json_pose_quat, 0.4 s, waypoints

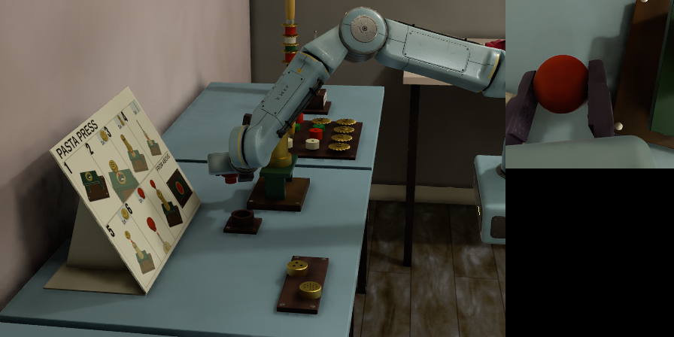R 702 60 75, 28 -78 -56, -94 -34 0, 44. Camera 332 1792 727, 18 -92 -34, -98 -19 -2
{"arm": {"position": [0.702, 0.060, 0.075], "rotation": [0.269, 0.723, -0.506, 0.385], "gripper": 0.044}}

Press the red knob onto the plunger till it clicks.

{"arm": {"position": [0.702, 0.060, 0.083], "rotation": [0.268, 0.725, -0.501, 0.388], "gripper": 0.035}}
